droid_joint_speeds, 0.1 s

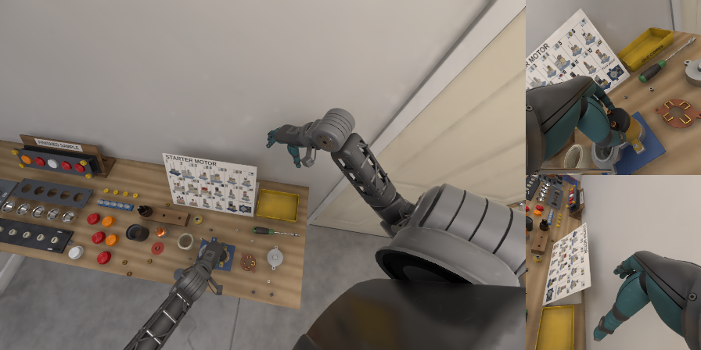R joints -18 23 21 143 30 -91 6, 374 -344 469, 0 0 -100, 100 0 0, 96, tips 15 -12 123, 21 106 124, 4 106 125, -13 107 122. L joints 46 29 -107 84 21 -18 35, 373 23 126, 0 -1 -100, -46 89 -1, 28, tips 16 -17 124, 16 -74 125, 6 -45 63, -10 -43 55. Torso joints 744. Base. Camera 200 -46 1027, 28 -32 -90, -75 -66 0

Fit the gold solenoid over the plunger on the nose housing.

[0.00, 0.00, 0.00, 0.00, 0.00, 0.00, 0.00, 0.00, 0.000, 0.000, 0.000, 0.000, 0.000, 0.000, 0.000, 0.000, 0.000, 0.000, 0.000, 0.000, -0.02, -0.02, 0.01, -0.04, -0.01, 0.02, 0.00, 0.86, -0.015, 0.176, 0.051, -0.025, -0.173, 0.063, 0.000, 0.000, 0.000, 0.000, 0.000, 0.000, 0.000, 0.000, 0.000, 0.00]
